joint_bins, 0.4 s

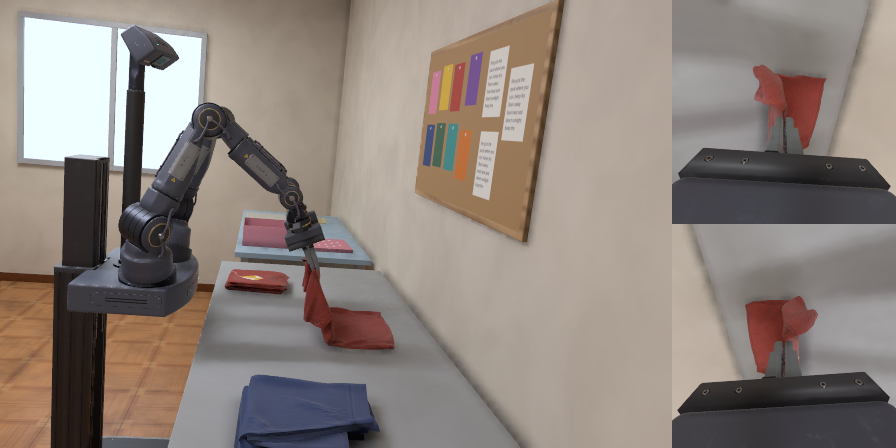R joints -49 40 -46 102 8 28 -85, 544 -122 236, 40 0 -91, -91 0 -40, 2. L joints -50 41 -50 102 14 28 -91, 546 128 235, 41 -1 -91, 91 0 41, 2. Torso joints 584. Base. Camera 404 -1756 642, 11 98 -16, 99 -10 10

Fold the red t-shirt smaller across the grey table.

132 131 130 124 129 129 127 0 132 131 130 124 129 130 127 0 128 79 128 127
